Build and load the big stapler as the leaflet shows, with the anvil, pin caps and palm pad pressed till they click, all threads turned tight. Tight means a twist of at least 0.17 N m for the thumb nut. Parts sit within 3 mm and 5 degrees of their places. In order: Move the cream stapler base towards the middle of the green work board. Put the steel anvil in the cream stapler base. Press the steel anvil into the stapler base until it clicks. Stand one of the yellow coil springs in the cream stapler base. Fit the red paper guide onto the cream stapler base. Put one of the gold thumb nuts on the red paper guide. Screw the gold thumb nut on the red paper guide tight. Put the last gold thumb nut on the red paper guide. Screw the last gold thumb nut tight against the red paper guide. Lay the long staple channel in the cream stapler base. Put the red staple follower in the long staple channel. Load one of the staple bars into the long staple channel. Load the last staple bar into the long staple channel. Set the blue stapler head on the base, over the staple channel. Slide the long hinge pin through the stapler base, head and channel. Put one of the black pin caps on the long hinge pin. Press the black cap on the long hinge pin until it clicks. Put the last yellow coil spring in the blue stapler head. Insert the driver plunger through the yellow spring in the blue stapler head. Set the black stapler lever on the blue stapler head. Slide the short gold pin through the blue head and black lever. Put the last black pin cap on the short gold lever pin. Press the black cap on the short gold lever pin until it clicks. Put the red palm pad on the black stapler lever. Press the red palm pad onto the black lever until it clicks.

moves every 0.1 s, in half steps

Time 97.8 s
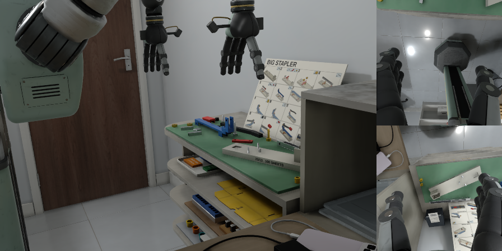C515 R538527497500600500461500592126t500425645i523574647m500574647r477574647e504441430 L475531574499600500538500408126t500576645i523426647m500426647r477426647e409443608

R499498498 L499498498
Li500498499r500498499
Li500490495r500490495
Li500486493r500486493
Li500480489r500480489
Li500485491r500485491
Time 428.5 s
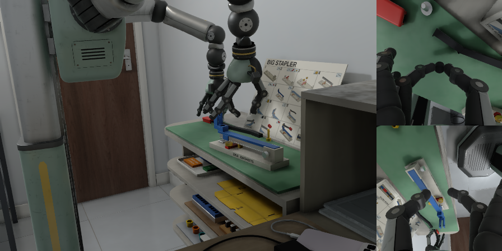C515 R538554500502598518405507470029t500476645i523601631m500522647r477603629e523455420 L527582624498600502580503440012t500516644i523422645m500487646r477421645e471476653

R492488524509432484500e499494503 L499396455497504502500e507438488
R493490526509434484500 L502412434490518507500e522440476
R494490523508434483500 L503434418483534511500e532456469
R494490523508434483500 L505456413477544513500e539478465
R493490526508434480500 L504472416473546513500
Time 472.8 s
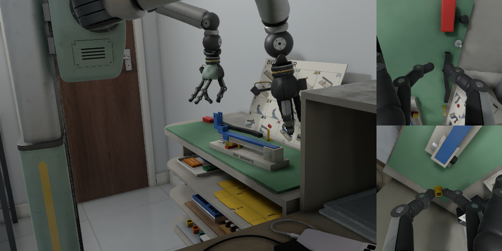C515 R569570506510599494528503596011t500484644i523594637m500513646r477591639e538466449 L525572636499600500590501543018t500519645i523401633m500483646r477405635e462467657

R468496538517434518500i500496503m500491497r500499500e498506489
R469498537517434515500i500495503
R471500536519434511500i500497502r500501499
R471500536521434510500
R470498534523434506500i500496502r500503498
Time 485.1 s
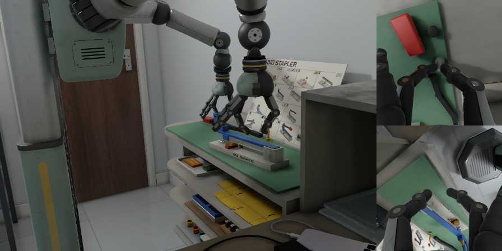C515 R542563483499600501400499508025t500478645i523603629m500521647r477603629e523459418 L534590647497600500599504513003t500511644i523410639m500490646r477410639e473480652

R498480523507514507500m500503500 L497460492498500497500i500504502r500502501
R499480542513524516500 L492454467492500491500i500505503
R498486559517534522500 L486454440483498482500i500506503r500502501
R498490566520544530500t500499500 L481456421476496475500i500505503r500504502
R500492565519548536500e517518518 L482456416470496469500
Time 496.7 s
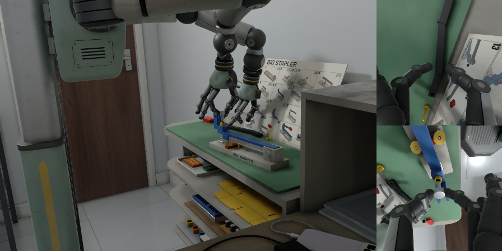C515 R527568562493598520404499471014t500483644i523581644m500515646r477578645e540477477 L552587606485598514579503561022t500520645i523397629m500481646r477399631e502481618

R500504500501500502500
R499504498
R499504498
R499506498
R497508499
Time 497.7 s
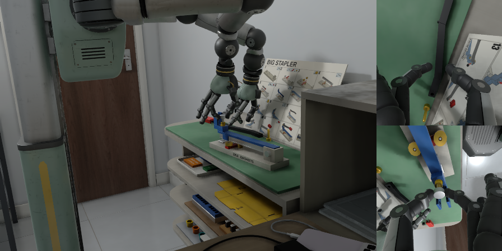C515 R528572562492598521404498471014t500483644i523581644m500515646r477578645e540480477 L552587606485598514579503561022t500520645i523397629m500481646r477399631e502481618

R497508499
R497508499
R499506498
R498506497
R499498498
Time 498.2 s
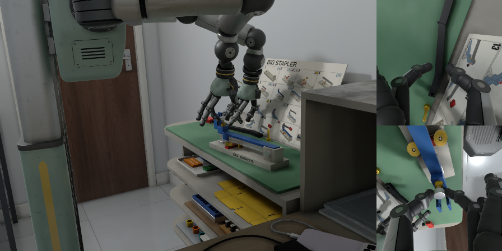C515 R528574563492597521404499471014t500483644i523581644m500515646r477578645e540481478 L552587606485598514579503561022t500520645i523397629m500481646r477399631e502481618

hold
hold
hold
R496498498
hold
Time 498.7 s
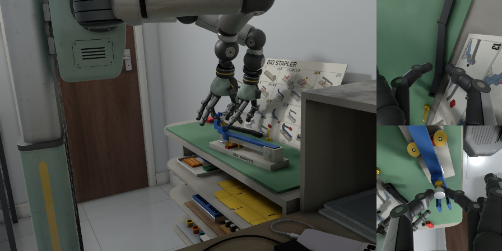C515 R528573563492598521404498471014t500483644i523581644m500515646r477578645e540481478 L552587606485598514579504561022t500520645i523397629m500481646r477399631e502481618

hold
R499494498
R499488498
R499482498
R499480498
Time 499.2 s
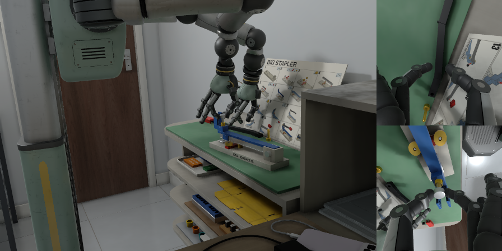C515 R528571562492597521404498471014t500483644i523581644m500515646r477578645e540479477 L552587606485598514579504561022t500520645i523397629m500481646r477399631e502481618

R499480498
R497482499
R497486499
R499490498
R499494498
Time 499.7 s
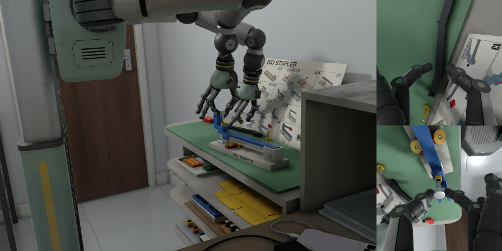C515 R528568562492598521404498471014t500483644i523581644m500515646r477578645e540477477 L552587606485598514579504561022t500520645i523397629m500481646r477399631e502481618

hold
hold
R498498497501500502500
R498500497504500507500
R498504497507500510500
R499504496
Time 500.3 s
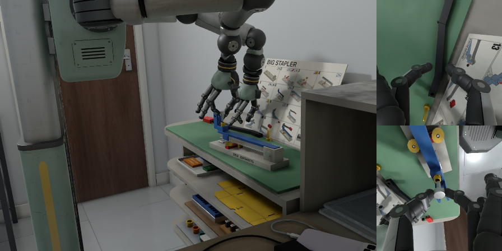C515 R528568562488597523405495471014t500483644i523581644m500515646r477578645e541479474 L552587606485598514579504561022t500520645i523397629m500481646r477399631e502481618

R498504497
R497504499
R497506499
R499508498
R499508498
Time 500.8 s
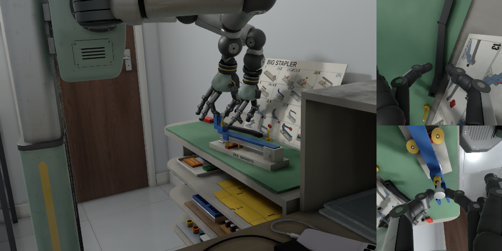C515 R528570562487596524405495471014t500483644i523581644m500515646r477578645e541480474 L552587606485598514579503561022t500520645i523397629m500481646r477399631e502481618

R499498498
R498498497500500500500
hold
hold
hold
hold
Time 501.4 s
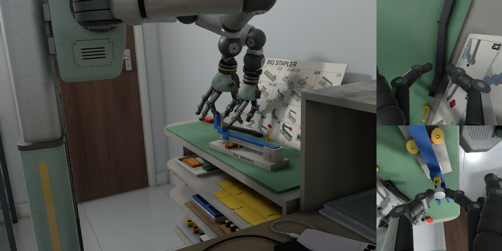C515 R527570562487596524405495471014t500483644i523581644m500515646r477578645e541480474 L552587606485598514579503561022t500520645i523397629m500481646r477399631e502481618

R499494498
R499490498
R497488499
R497490499
hold
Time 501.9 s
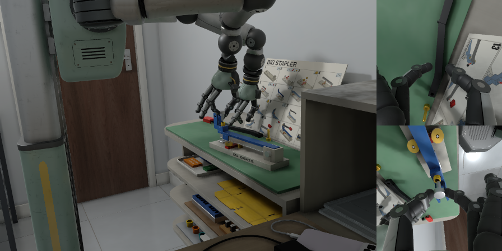C515 R528568562487596524405495471014t500483644i523581644m500515646r477578645e541479473 L552587606485598514579504561022t500520645i523397629m500481646r477399631e502481618

R497496499
hold
hold
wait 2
R500500500498500497500
R499500503494500492500
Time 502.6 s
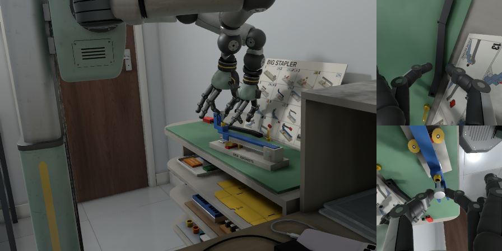C515 R528568562489597523405496471014t500483644i523581644m500515646r477578645e541479474 L552587606485598514579503561022t500520645i523397629m500481646r477399631e502481618

R498500501
hold
hold
hold
hold
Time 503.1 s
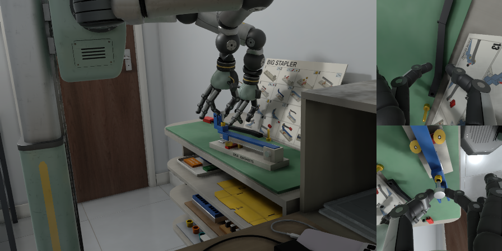C515 R528568562491597522404497471014t500483644i523581644m500515646r477578645e540478476 L552587606485598514579504561022t500520645i523397629m500481646r477399631e502481618

hold
R497500499
R497502499
R499504498
R499506498
R499508498
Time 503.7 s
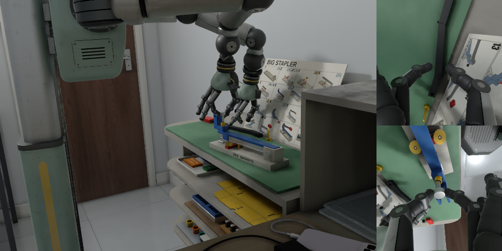C515 R528569562491597522404497471014t500483644i523581644m500515646r477578645e540479476 L552587606485598514579504561022t500520645i523397629m500481646r477399631e502481618

R496508498
R496508498
R499506498
R499506498
R497506499
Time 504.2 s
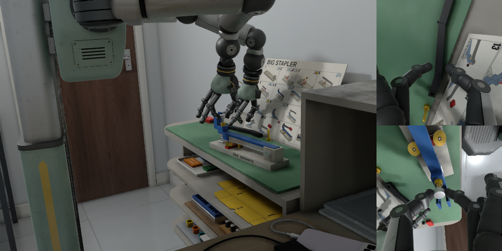C515 R528572562490597521404497471014t500483644i523581644m500515646r477578645e540480476 L552587606485598514579504561022t500520645i523397629m500481646r477399631e502481618

R497508499
R499508498
R499508498
R499506498
R497508499
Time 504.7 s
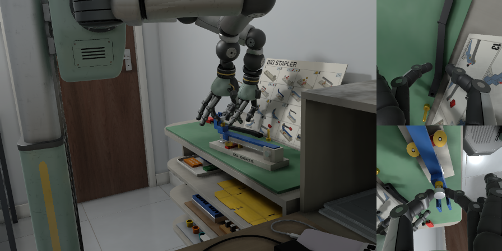C515 R528574562491597522404497471014t500483644i523581644m500515646r477578645e540482476 L552587606485598514579503561022t500520645i523397629m500481646r477399631e502481618

R499498498
hold
hold
hold
hold
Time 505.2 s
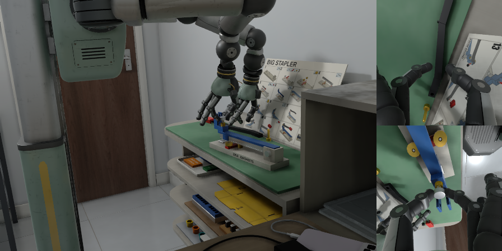C515 R528574562490597522404497471014t500483644i523581644m500515646r477578645e540482476 L552587606485598514579504561022t500520645i523397629m500481646r477399631e502481618

hold
R497494499
R497490499
R497484499
R499480498
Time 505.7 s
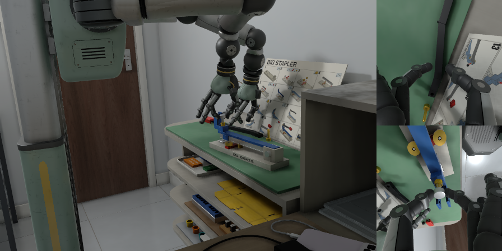C515 R528572562490597522404497471014t500483644i523581644m500515646r477578645e540481476 L552587606485598514579504561022t500520645i523397629m500481646r477399631e502481618

R499480498
R498482497
R498486497
R497488499
hold
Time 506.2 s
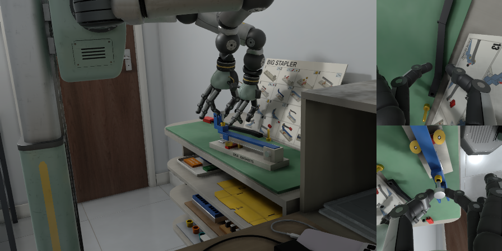C515 R528568562491597522404497471014t500483644i523581644m500515646r477578645e540478476 L552587606485598514579503561022t500520645i523397629m500481646r477399631e502481618

hold
hold
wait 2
R499500498500502500500
R497502499
R497502499
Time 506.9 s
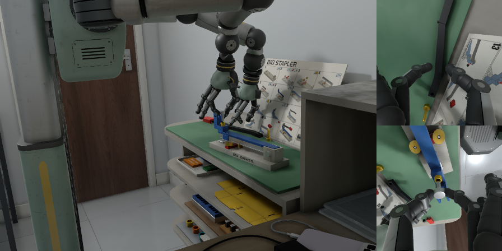C515 R527568562491597522404497472014t500483644i523581644m500515646r477578645e540479476 L552587606485598514579504561022t500520645i523397629m500481646r477399631e502481618

R497502499
R499504498
R499508498
R499508498
R497508499
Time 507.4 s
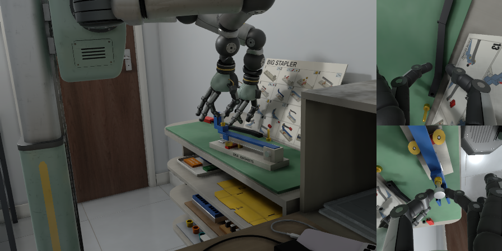C515 R528570562491597522404497471014t500483644i523581644m500515646r477578645e540480476 L552587606485598514579504561022t500520645i523397629m500481646r477399631e502481618

R499506498
R499506498
R499508498
R497508499
R499506498
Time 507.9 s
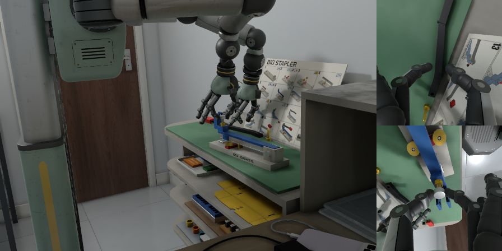C515 R528573562491597522404497471014t500483644i523581644m500515646r477578645e540481477 L552587606485598514579504561022t500520645i523397629m500481646r477399631e502481618

R499506498
R498508497
R496508498
R497508499
R498506501
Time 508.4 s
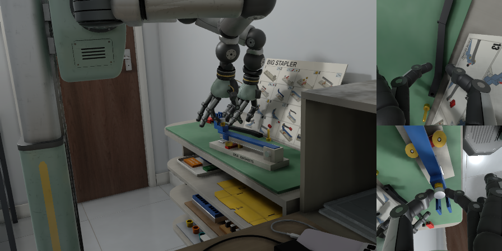C515 R527575562491597521404497471014t500483644i523581644m500515646r477578645e540483477 L552587606485598514579503561022t500520645i523397629m500481646r477399631e502481618

R499502498
hold
R499498498
hold
L497500499
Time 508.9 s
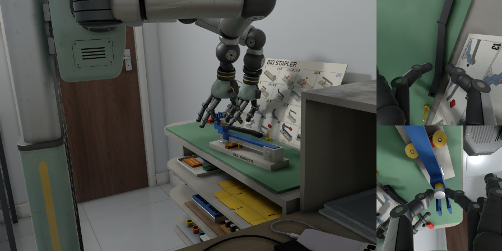C515 R528575562491597521404497471014t500483644i523581644m500515646r477578645e540483477 L552587606485598514579503561022t500520645i523397629m500481646r477399631e502481618

L497508499
L496520498
L496528498
L499532498
L499528498
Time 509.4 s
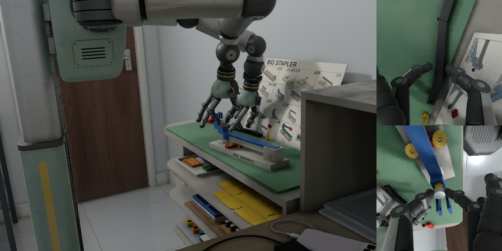C515 R528575562491597521404497471014t500483644i523581644m500515646r477578645e540483477 L552594606484598514579504561022t500520645i523397629m500481646r477399631e502485616

L497520499
L497510499
L497502499
Lt500501501m500500501
hold
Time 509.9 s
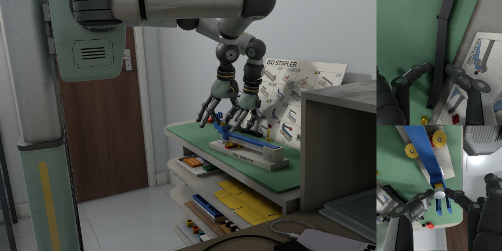C515 R528575562491597522404497471014t500483644i523581644m500515646r477578645e540483477 L552596606485598514579503561022t500520644i523397629m500480646r477399631e502487615

Lt500500501r500498498
Lt500496500m500504500
Lt500495500m500506500
Lm500506500
Lt500495500m500506500
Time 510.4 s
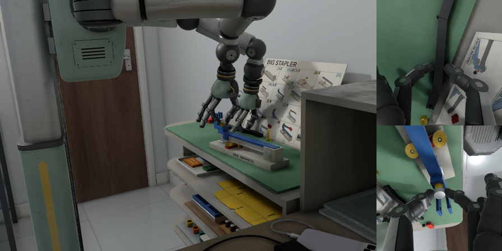C515 R528575562491597521404497471014t500483644i523581644m500515646r477578645e540483477 L552596606485598514579503561016t500518645i523397629m500484647r477400631e502487615

Lt500494500m500500499
Lt500498499m500503499
Lt500490496i500503503m500515494r500499499
Lt500483491i500506505m500528486r500502502
Lt500477488i500506505m500534480r500505504
Li500506505m500532481r500507505
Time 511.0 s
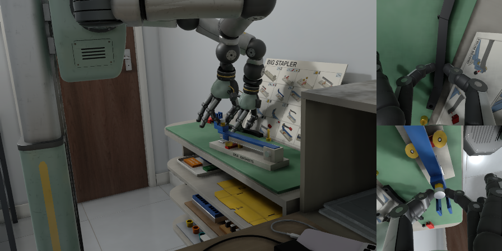C515 R528575562491597521404497471014t500483644i523581644m500515646r477578645e540483477 L552596606485598514579503561010t500515644i523403634m500488646r477404635e502487615

L496498498i500506505r500507505
Li500507505m500533481r500507505
Lt500481491i500507505m500530484r500507504
Lt500487495i500505504m500521490r500507504
Lt500491497i500506503m500516494r500505503
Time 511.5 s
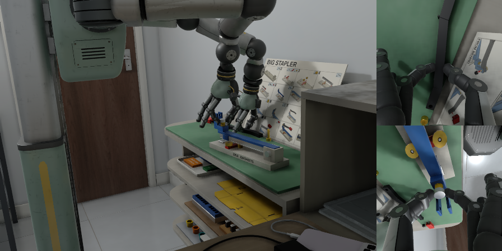C515 R528575562491597521404497471014t500483644i523581644m500515646r477578645e540483477 L552596606485598514579504561010t500515644i523410640m500488646r477414642e502487615

Li500502501r500506503
Rt500507498i500499500m500488496 Lt500490496i500499500m500516493
Rt500502500m500496499
Rt500499500i500501500m500501500 Lr500503501
Ri500501500 Li500499499r500503501
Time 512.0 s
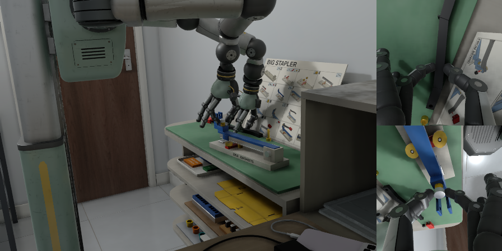C515 R528575562491597521404497471017t500482645i523582644m500517647r477578645e540483477 L552596606485598514579504561011t500516645i523412641m500487647r477421644e502487615

Rt500499499 Li500502501
Rm500500499
Rt500497500m500503500 Li500504502
Rt500496500m500504500
R497496499i500502498m500504500r500503499
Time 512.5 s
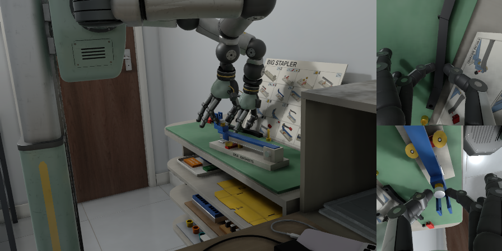C515 R528575562491597521404497472023t500479644i523582644m500520647r477578645e540483477 L552596606485598514579504561011t500516645i523416643m500487647r477422645e502487615

R496482493i500511493r500513493 Li500503501
R491466487502504503500i500513492r500516490
R475466469511514509500t500499500i500515490r500517489 Lt500489495i500503501m500518492
R458476448518522517500i500511491r500513491 Lt500490496i500504502m500516493
R458480434525530524500i500508493r500508493 Lt500489496m500518492
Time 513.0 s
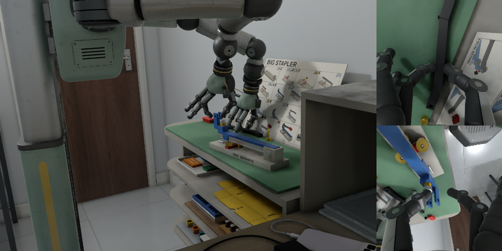C515 R522568555485594532402491483027t500477644i523598633m500522646r477600632e541484464 L552596606485598514579504561011t500516645i523421645m500487647r477422645e502487615

R470478429529536529500e472536343 Lt500490496m500516493
R487476430530538535500r500503497e455532342
R502472434528536539500
R515472435528532542500i500501499r500504496
R526472442529530543500r500504496
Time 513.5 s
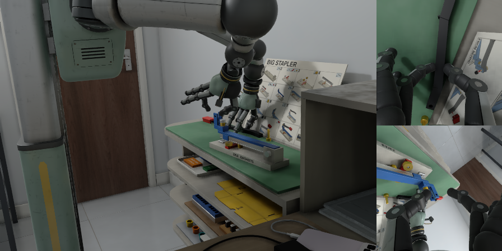C515 R521561537472574562410458509027t500477644i523602629m500522646r477599632e528492423 L552596606485598514579504561011t500516645i523423646m500487647r477422645e502487615

R542476451525530546500
R555478463524526547500r500504496
R562482481519520540500
R562488495515516531500
R539496512511510519500
